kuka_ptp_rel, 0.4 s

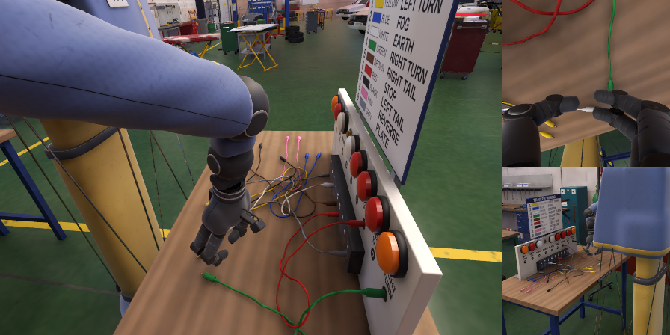R joints 84 68 -115 122 -65 -6 -98, 471 -393 66, -18 13 -98, -53 -85 -1, 21, tips 0 -22 159, 15 21 160, -15 21 160. Torso joints 894. Base. Camera 624 -798 538, -16 83 -53, 99 16 -6

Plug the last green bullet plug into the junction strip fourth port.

PTP_REL {A1 -1.07, A2 3.38, A3 -1.07, A4 -0.59, A5 -0.56, A6 -1.48, A7 -12.32}
GRIP(21.3)
SET_base({forward 0.1, left 0.0, turn_left 0.04})
